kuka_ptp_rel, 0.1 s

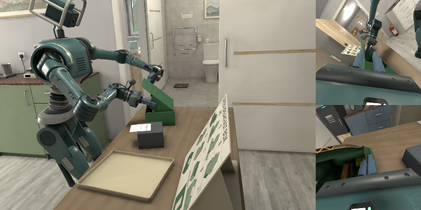R joints 50 41 -84 125 -14 -85 91, 487 -127 118, 93 -3 -38, -5 -100 -5, 2. L joints 71 49 -92 77 -5 77 12, 454 124 192, -28 -96 -1, -48 15 -86, 26. Torso joints 430. Base. Camera 556 -1370 522, -4 95 -31, 100 2 -6

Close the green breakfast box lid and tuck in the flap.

R: GRIP(0.0)
L: PTP_REL {A1 -1.95, A2 -1.67, A3 0.68, A4 -0.44, A5 3.12, A6 -0.14, A7 1.10}
